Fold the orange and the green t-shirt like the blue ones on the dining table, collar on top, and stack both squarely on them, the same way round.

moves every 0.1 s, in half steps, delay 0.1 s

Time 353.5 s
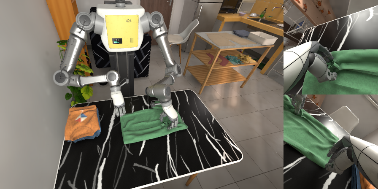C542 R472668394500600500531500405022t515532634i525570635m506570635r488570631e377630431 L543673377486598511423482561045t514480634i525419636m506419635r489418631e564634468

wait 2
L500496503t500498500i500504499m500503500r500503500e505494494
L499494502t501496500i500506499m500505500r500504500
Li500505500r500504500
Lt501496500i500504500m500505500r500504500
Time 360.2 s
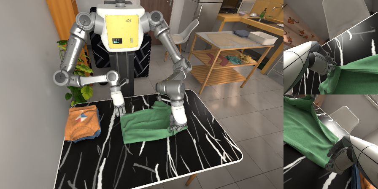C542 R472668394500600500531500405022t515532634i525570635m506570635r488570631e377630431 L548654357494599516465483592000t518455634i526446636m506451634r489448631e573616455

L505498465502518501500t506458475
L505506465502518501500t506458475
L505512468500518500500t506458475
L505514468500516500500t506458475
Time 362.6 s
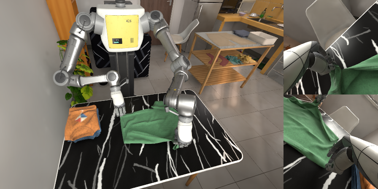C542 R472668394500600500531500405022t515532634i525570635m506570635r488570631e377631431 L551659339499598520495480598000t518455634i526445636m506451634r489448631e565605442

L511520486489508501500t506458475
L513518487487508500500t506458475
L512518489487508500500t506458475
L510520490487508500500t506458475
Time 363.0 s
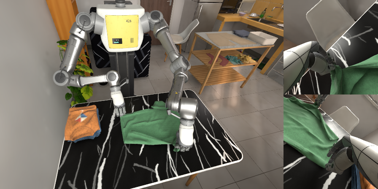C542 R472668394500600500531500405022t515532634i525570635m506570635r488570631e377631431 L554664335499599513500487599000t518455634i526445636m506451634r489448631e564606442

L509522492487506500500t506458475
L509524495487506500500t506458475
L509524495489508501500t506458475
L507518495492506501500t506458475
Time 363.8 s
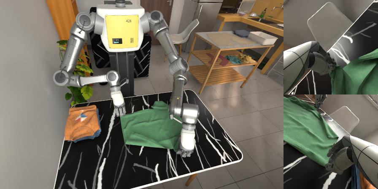C542 R472668394500600500531500405022t515532634i525570635m506570635r488570631e377631431 L557672332499600501508499600000t518455634i526445636m506451634r489448631e563610444

Lt506458475
Lt506458475
Lt506458475
Lt506458475
L497504503t506458475
L499510504t506458475
L499510504t506458475
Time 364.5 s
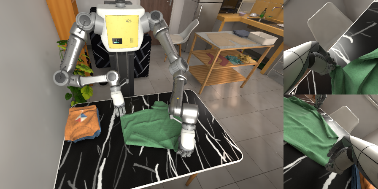C542 R472668394500600500531500405022t515532634i525570635m506570635r488570631e377631431 L557673332500600500508500600000t518455634i526445636m506451634r489448631e563610444

Lt506458475
Lt506458475
Lt506458475
Lt506458475
Lt506459476
Lt504467482i493521489m499505495r499497501
Lt500490495i497503497m500489502r499488501
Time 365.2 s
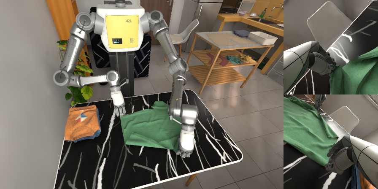C542 R472668394500600500531500405022t515532634i525570635m506570635r488570631e377631431 L557674332500600500508500600000t518455634i527445636m506451634r489448631e563610444

Lt498512500i499489499m501481501r500484500
Lt497518501i500482500m501484501
Lt497520502i499485499m501485501r500490499
Lt499509501i499493500m500493501
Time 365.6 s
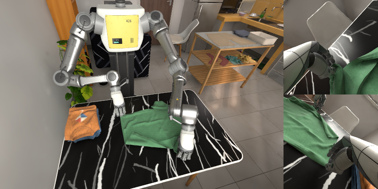C542 R472668394500600500531500405022t515532634i525570635m506570635r488570631e377631431 L557674332500600500508500600019t516467634i526430636m506433635r489432631e563610444

Lt500501500i499500500r500497500
Li500502500
hold
Li500501500
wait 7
L502476504492500501500
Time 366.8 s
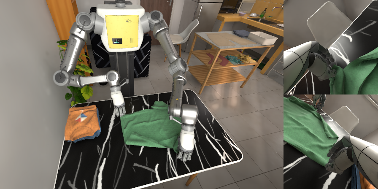C542 R472668394500600500531500405022t515532634i525570635m506570635r488570631e377631431 L557674332500600500508500600026t515471634i525428635m506428636r489428631e563610444

L507456504486500501500
L518452510484502500500
L528460513486504501500
L537470515487506503500
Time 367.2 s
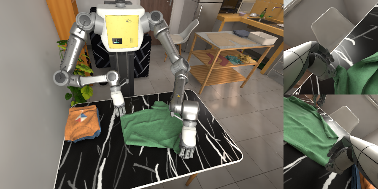C542 R472668394500600500531500405022t515532634i525570635m506570635r488570631e377631431 L559667332500600492508508599026t515471634i525428635m506428636r489428631e569612449

L543476517490508502500
L544476518490508502500e541488523
L543476520490506502500e539486524
L545476521490506502500
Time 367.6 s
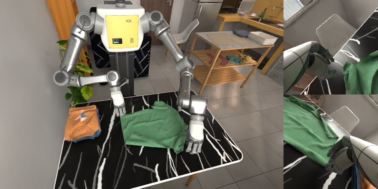C542 R472668394500600500531501405022t515532634i525570635m506570635r488570631e377631431 L567662335498599484513516598026t515471634i525428635m506428636r489428631e578612455

L544474518490508502500
L544476518490508502500
L543478517492506501500
L524484512494504501500
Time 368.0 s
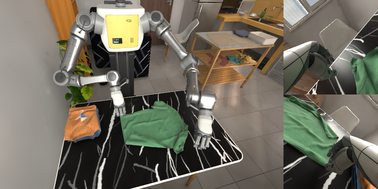C542 R472668394500600500531500405022t515532634i525570635m506570635r488570631e377630431 L577657338495597477518524595026t515471634i525428635m506428636r489428631e586609462

L506492505
hold
hold
hold
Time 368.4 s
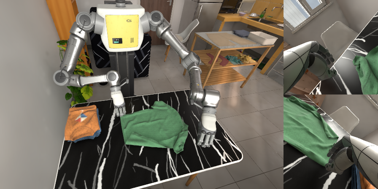C542 R472668394500600500531500405022t515532634i525570635m506570635r488570631e377630431 L581655339495596474520526594026t515471634i525428635m506428636r489428631e589608464

hold
hold
L496498502
hold
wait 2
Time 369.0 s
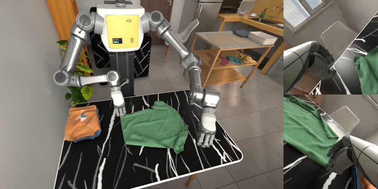C542 R472668394500600500531500405022t515532634i525570635m506570635r488570631e377630431 L580655339495597474520526594026t515471634i525428635m506428636r489428631e588608464

R518496494500498500500 L492500501503494500500m500501500r500502500
R538494485500494500500 L484504500506490499500t501492498i500505499m500503499
R545492480500494500500 L482508500506490499500t500499500i500501500m500502500r500501500
R544492481498494499500 L482508500506488499500t500496499i500502499m500502499
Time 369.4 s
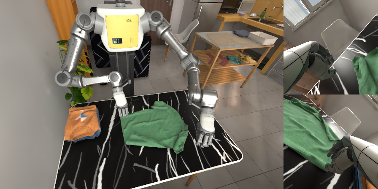C542 R478667392499600501534501406022t515532634i525570635m506570635r488570631e381630429 L579656339496597477515524596020t516467633i525431635m506430635r489430631e587609463

R544492484498492499500 L482506500506488499500t501487497i499507498m500504499
R544492481498492499500 L479506501506490499500t499502500i500499500m501500500
R544492481500492497500e536488475 L479506501506488499500t500496499i500502500m500502500
R544492481501492498500e536486475 L482508500506488499500t498508503i500496502m500498501
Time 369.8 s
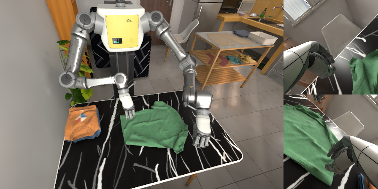C542 R487666388500600500539500408022t515532634i525570635m506570635r488570631e389629424 L575658339498598481507519598014t516463632i525433634m507432635r489429631e584612462

R544492481500494500500e538488479 L482508500506488499500t499505502
R542492483498494499500 L482506500506490499500
R544492484498492499500 L480506499507490498500
R542492483498492499500 L480506499507488498500
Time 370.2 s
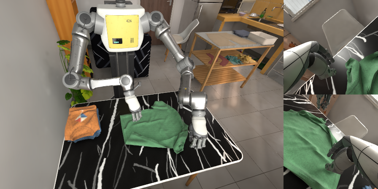C542 R497665384500600501544501410022t515532634i525570635m506570635r488570631e398626420 L571660339499599485499515599021t515468634i524431636m507431635r489429631e580615460

R544492481498492499500 L482506500506488499500
R544492481498494499500 L482508500506490499500
R542492483498494499500 L482506500506490499500
R542492483500492497500 L480506499507488501500
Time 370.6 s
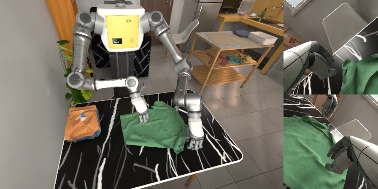C542 R507664379500600500549500413022t515532634i525570635m506570635r488570631e406624417 L568663339500599490490510599021t515468634i524431636m507431635r489429631e575616457

R542500483501492498500 L482508500507488501500
R540510483498494499500e539486490 L484512500506490499500
R538516485498494499500 L486514501507492501500
R538518485498492499500 L486514501507492501500
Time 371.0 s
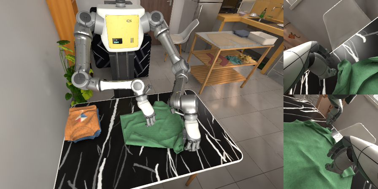C542 R515664375500600500553500415022t515532634i525570635m506570635r488570631e415621414 L565665338500600494483506598021t515468634i524431636m507431635r489429631e571617455

R534522487498494499500 L486518501507492501500
R530526488498494499500 L486522501506494499500
R516536493 L490530502503496500500
R503540500 L496534502
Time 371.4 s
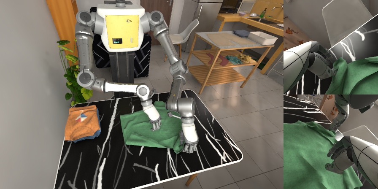C542 R524670372500600500558500418022t515532634i525570635m506570635r488570631e422620414 L562670339500600500477500597021t515468634i524431636m507431635r489429631e567617452

R496528502 L500522503
hold
hold
hold
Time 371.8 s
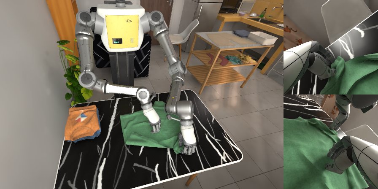C542 R524675372500600500557500418022t515532634i525570635m506570635r488570631e423622416 L562675339500600500477500597021t515468634i524431636m507431635r489429631e565619452

hold
R499500502 L497500500
R499504502 L499502502
R499504502 L497500503
R497504503
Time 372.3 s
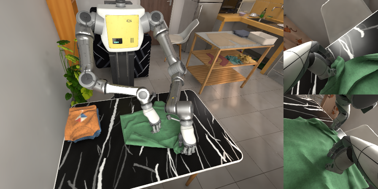C542 R524676372500600500557500418022t515532634i525570635m506570635r488570631e423622417 L562675339500600500477500597021t515468634i524431636m507431635r489429631e564619452

R497504503 L499500502
hold
L499500502
R499502502 L499500502
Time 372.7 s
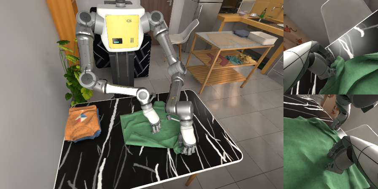C542 R524677372500600500557500418022t515532634i525570635m506570635r488570631e423623417 L562676339500600500477500597021t515468634i524431636m507431635r489429631e564619452

L497500503
L497500503
Rm501499500 L499500502
hold
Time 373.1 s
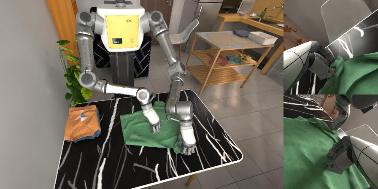C542 R524677372500600500557500418022t515532634i525570635m506570635r488570631e423623417 L562676339500600500477500597021t515468634i524431636m507431635r489429631e564619452

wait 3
Rt500499501m499500501 L499500502
hold
Rm499501500 L499500502
Rm500501500
Rt500499500 L499502502
Ri500500501
hold
R499504502
Lt500500499
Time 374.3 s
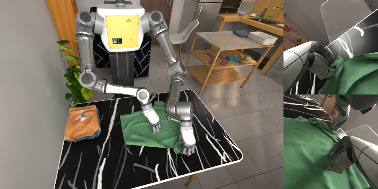C542 R524677372500600500558499418022t515532635i525569636m506570635r488570631e424623417 L562677339500600500477500597021t515468634i524431636m507431635r489429631e564619451

Ri500501500m500501500
hold
Lt500497501i500505500m500504500r500503500
Li500506500m500505500r500505500
Rt500499500i501501500 L499502502t501496501i500507500m500505500r500505500
Lt501494500i500507500m500505500r500505500
Ri500501499 Lt501493500i500507500m500505500r500505500
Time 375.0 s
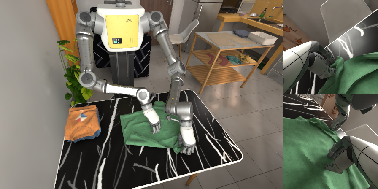C542 R524677372500600500558499418022t515532634i525569636m506570635r488570631e424623417 L562676339500600500477500597015t516467635i524437636m507435636r489434631e564619451

Rt500499500 L499502502t501492499i500507499m500506499r500505500
Lt501492499i500508498m500506499r500505500
Lt501493500m500505500r500505500
Rt500499500i500500501 Lt500498499m500505500r500505500
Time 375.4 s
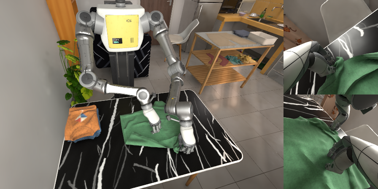C542 R524677372500600500558500418022t515532634i525570635m506570635r488570631e424623417 L562676339500600500477500597001t517461635i525445636m507442635r489440631e564619451

Rt500504499m500499500r500497500 Lm500506500r500505500
Rt501510498i500497499m500497499r500495500 Lt502487496i499504498m500503498r500505500
Rt501514497i499495498m500496499 Lt504470489i497512495m499506496
Rt500509498 Lt506455478i494520490m499511493
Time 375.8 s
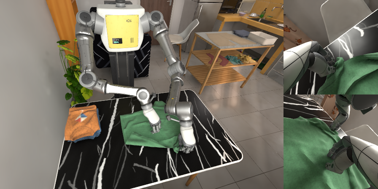C542 R524677372500600500558500418018t516535633i525569635m506569635r488568631e424623417 L562676338500600500477500597000t516461635i525447635m507446636r489447632e564619451

Rt499501500i500499500r500498500 Lt507453473i493524487m499514492
Rt499497501i500501501 Lt507454473
Rt499496501m500500501r500498500 Lt507455473i492525487
Rt499496501i500502501 Lt506456473
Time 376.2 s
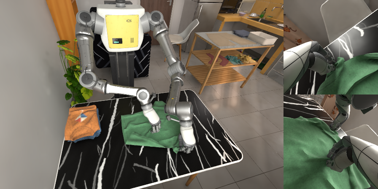C542 R524677372500600500558499418008t517542632i524566634m506566634r488565631e424623417 L562676339500600500477500597000t517456634i526445636m504447634r489449631e564619451

Rt499496501 Lt506456473i492526486
Ri501502501r500499500 Lt506456474
Lt506457474
Rt499498501 L499502502t506457474
Lt506457474m502509495
Lt506457474
Rr500499500 Lt506458474
Lt506458474
Lt506458474
Lt506458474
Lt506458474
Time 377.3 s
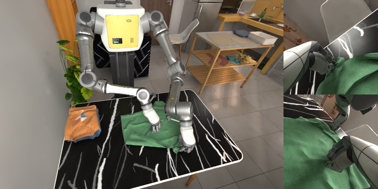C542 R524677372500600500557499418012t517538634i525566635m506566635r489562631e424623417 L562677339500600500477500597000t518454634i527443636m503449633r489450631e563619451

Lt506459474
L500496500t506459474
L503490500t506459474
L507486498t506459474
L507484498t506460475
L505482497t505460475
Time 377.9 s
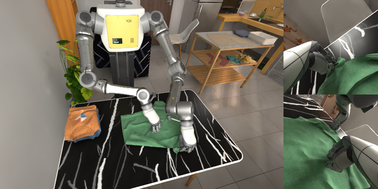C542 R524677372500600500558500418012t517538634i525566635m506566635r489562631e424623417 L562676338500600500477500597000t518452633i527443637m503450633r489450631e564618451

L505484497t505460475m501503498
L509488495501500498500t505461475
L512492495t505461475
L511492493t505461475
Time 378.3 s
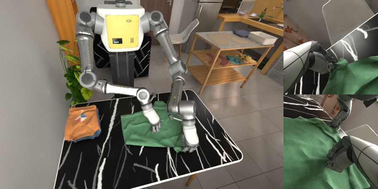C542 R524677372500600500558500418012t517538634i525566635m506566635r489562631e424623417 L564673337500600500477500597000t518451633i527442637m505454630r489449631e565617450

L514492493t505461475m500503498
L514492493t505461475
L514494493t505461475
L509494495t505461475
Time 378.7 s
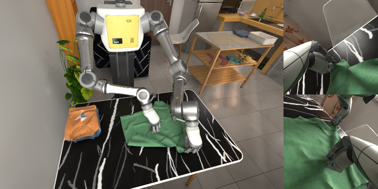C542 R524677372500600500558500418012t517538634i525566635m506566635r489562631e424623417 L568672335500600501477499597000t518451633i527442637m505455630r489449631e565614448

Lt505461476
Lt505461476
Lt505461476
Lt505461475
Lt505461475i491529485
Lt505461476
Lt505462476
Lt505462476
Lt505462476
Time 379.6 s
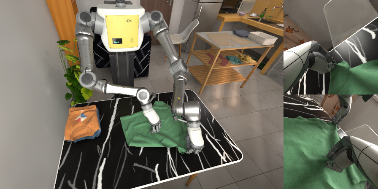C542 R524677372500600500558499418012t517538634i525566635m506566635r489562631e424623417 L569671334500600500477500597000t519450633i527441637m505455630r489450631e564613447

Lt505462476
Lt505462476
Lt505463476
Lt505463476
Lt505463476
Lt505463476
Lt505463476
Lt505463476
Lt505463476
Lt505463476
R497488500t500498500r500501500 L499498502t505463476
R496468502502500501500t499496500i500503500m500502500r500504500 Lt505463476
R487458500500506500500t499494500i500504500m500505500r500508500 Lt505464477
R473466498498518499500t499494500m500505500r500509500 Lt505464477
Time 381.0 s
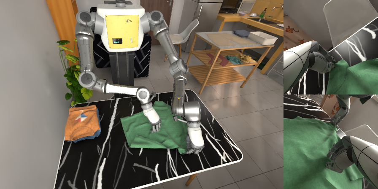C542 R524675372500600500557500418014t516537634i525568635m506566635r489562631e423622416 L569671334500600501477500597000t519449632i528441637m505456630r489450631e564613447

R461476497496530499500 Lt505464477
R457480496496534499500 Lt505464477
R458480494496534499500 Lt505464477
R458480494496536499500e495508506 Lt505464477
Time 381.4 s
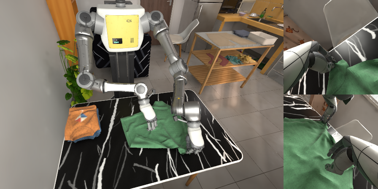C542 R518669371501600498544498410025t515530634i525571635m506571635r489572631e420624417 L569671334500600500477500597000t519449632i528441637m505456629r489450631e564613447

R460480495496536499500 Lt505464477
R460480495496536499500 Lt505464477
R461486494494536501500 Lt505464477
R465494492493534502500 Lt505464477
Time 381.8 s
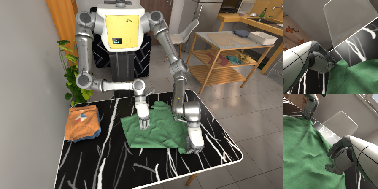C542 R508664369502600494515494401025t515530634i525571635m506571635r489572631e418627420 L569671334500600500477500597000t519448632i528440637m505456629r489450631e564613447

R466498491493534502500 Lt505464477
R468502489493536502500 Lt505464477
R468502489492536504500e519502505 Lt505464477
R468502489492534504500 Lt505464477
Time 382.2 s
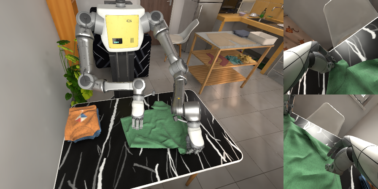C542 R502663367500600490493490401025t515530634i525571635m506571635r489572631e420629423 L569671334500600500477500597000t519448632i528440637m505456629r489450631e564613447

R468502489493534502500 Lt505465477
R468502489493534502500 Lt505465477
R474500491493528502500 Lt505465477
R487500497496514502500 Lt505465477
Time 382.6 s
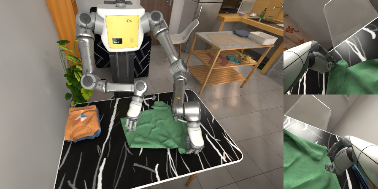C542 R494664364495599485465484408025t515530634i525571635m506571635r489572631e423630424 L569671334500600500477500597000t519448632i528440637m505456629r489450631e564613447

Lt505465477
R499498502 Lt505465477
Lt505465477
Lt505465477
Lt505465477
Lt505465477
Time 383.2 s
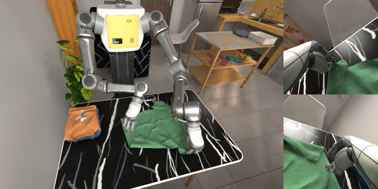C542 R492664363493598484459483410025t515530634i525571635m506571635r489572631e424631425 L569671334500600500477500597000t519447632i528439637m505456629r489450631e564613447

Lt505465477
Lt504466477
Lt504466477
Lt504466478
Lt504466478
Lt504466478
Lt504466478
Lt504466478
Lt504466478
Lt504466478
Lt504467478
Lt504467478
Lt504467478
Lt504467478
Lt504467478
Lt504467478
R504502495503502500500 Lt504467478
R512506489504502498500 Lt504467478
R516508487504502498500 Lt504467478
R514508489503502497500 Lt504467478
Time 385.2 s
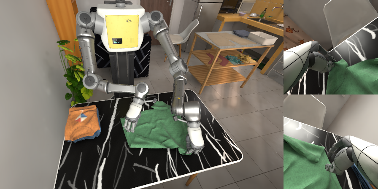C542 R494665362493599486458484410025t515530634i525571635m506571635r489572631e426630425 L569671334500600500477500597000t519446631i529439638m505456629r489450631e564613447

R514506489503502497500 Lt504467478
R514506489504502498500 Lt504467478
R514508489 Lt504467478
R514508489501502498500 Lt504467478
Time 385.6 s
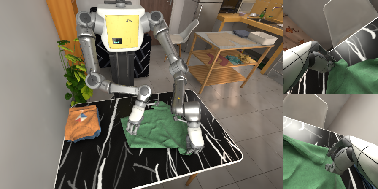C542 R498667359494599489457488411025t515530634i525571635m506571635r489572631e431628424 L569671334500600500477500597000t519446631i529438638m505456629r489450631e564613447

R513508490503502497500 Lt504467478
R510510490 Lt504467478
R506516492 Lt504467478
R503518497500500500500e510494498 Lt504467478
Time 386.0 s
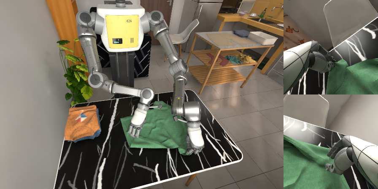C542 R501670356495599491455490411025t515530634i525571635m506571635r489572631e435626424 L569671334500600500477500597000t519446631i529439638m505456629r489450631e564613447

R500520500e507496498 Lt504467478
R498520499 Lt504467478
R498512499 Lt504467478
Lt504467478
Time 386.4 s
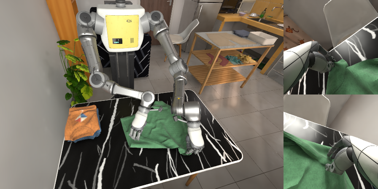C542 R502675356495599491455490411025t515530634i525571635m506571635r489572631e436626424 L569671334500600501477500597000t519446631i529439638m505456629r489450631e564613447

R499498502 Lt504467478
Lt504467478
Lt504467478
Lt504467478
R496500502t500503500i500496500m500496500r500496500 Lt504467478
R496502502r500495500 Lt504467478
R499502502t501504500i500495500m500495500r500495500 Lt504467478
